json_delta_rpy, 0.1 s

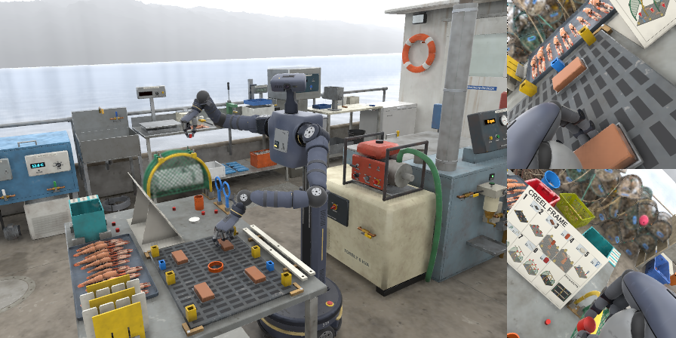R 502 -319 425, 0 0 -100, 100 9 0, 5, tips 15 33 124, 15 61 125, 7 45 64, -10 41 58, -22 41 52. L 592 223 35, 0 2 -100, -100 5 0, 39, tips 15 -20 124, 23 -74 126, 6 -74 125, -10 -43 56, -22 -41 51. Base. Camera 1231 1576 829, -49 -82 -29, -85 52 -3

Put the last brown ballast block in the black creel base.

{"right": {"grip": 0.00}, "left": {"position": {"x": 0.3, "y": -0.1, "z": -0.6}, "grip": 0.26}}
